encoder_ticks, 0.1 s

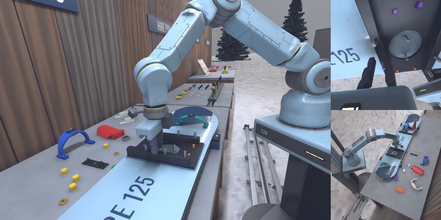R joints 18 49 31 91 -46 57 -132, 629 6 89, 0 0 -100, -63 -78 0, 23. Torso joints 568. Base. Camera 715 425 325, -25 -92 -30, -96 28 -7
2257,2608,2396,3079,1526,2695,546,23,568,0,0,2048

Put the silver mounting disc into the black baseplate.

2267,2588,2400,3088,1539,2699,560,23,568,0,0,2048
